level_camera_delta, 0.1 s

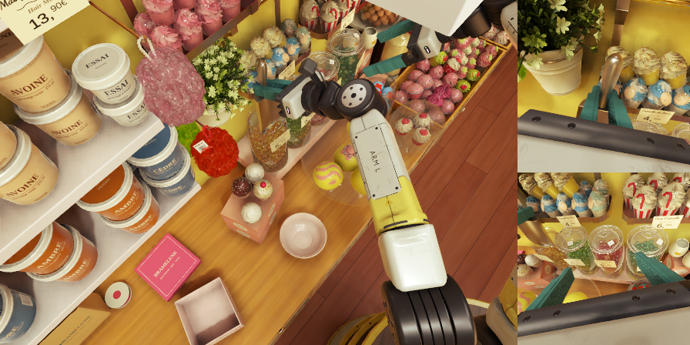R 230 576 609, -68 67 31, 41 0 91, 110. L -46 577 527, -72 39 58, 65 10 75, 17. Camera 934, -8 88 46, 100 9 0

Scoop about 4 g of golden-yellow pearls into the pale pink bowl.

L500486502500500499484
